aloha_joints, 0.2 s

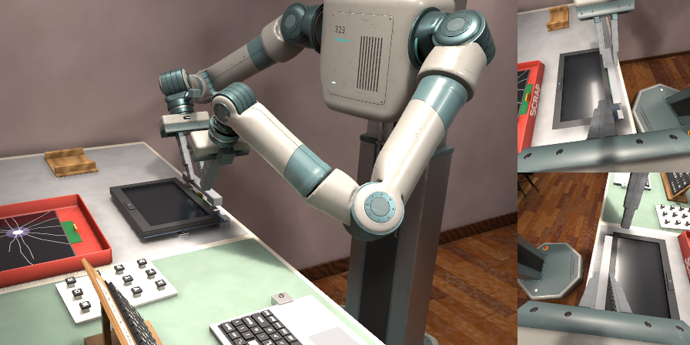R joints 14 59 -23 130 -100 76 -33, 433 -245 57, 10 54 -84, 98 -19 0, 22. L joints 43 8 -47 107 -116 98 -29, 496 -112 90, -11 -54 -84, -98 20 0, 0. Torso joints 725. Base. Camera 1152 838 531, -61 -71 -34, -76 64 3
[0.755, 0.141, -0.816, 1.872, -2.024, 1.710, -0.509, 0.00, 0.244, 1.032, -0.395, 2.268, -1.739, 1.328, -0.568, 0.17, 0.725, 0.000, 0.000, 0.000]

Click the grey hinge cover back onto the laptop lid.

[0.749, 0.128, -0.829, 1.873, -2.039, 1.705, -0.499, 0.00, 0.241, 1.028, -0.398, 2.260, -1.744, 1.324, -0.577, 0.00, 0.725, 0.000, 0.000, 0.000]
